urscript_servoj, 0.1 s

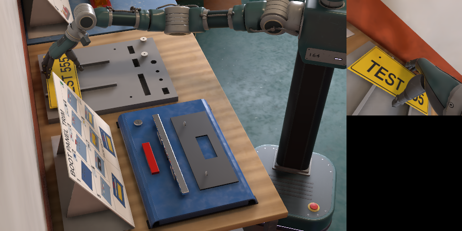R joints -12 74 52 43 51 -68 -1, 261 -858 74, -1 4 -100, 51 -86 -4, 96, tips 15 -12 123, 21 106 124, 4 107 125, -12 107 121, -27 102 103. Torso joints 579. Base. Camera 1623 -112 1271, -71 -18 -68, -26 97 1
servoj([-0.2100, 1.2909, 0.9038, 0.7510, 0.8904, -1.1847, -0.0250])
rq_move(0)
set_thumb([0.015, -0.012, 0.123])
set_index([0.021, 0.106, 0.124])
set_middle([0.004, 0.107, 0.125])
set_ring([-0.012, 0.107, 0.121])
set_little([-0.027, 0.102, 0.103])
set_torso([0.579])
set_base([0.000, 0.000, 0.0000])

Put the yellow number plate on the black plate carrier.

rq_move(3)
set_thumb([0.015, -0.008, 0.124])
set_index([0.021, 0.098, 0.125])
set_middle([0.004, 0.101, 0.125])
set_ring([-0.012, 0.102, 0.122])
set_little([-0.027, 0.098, 0.106])
set_base([0.000, 0.000, -0.0002])
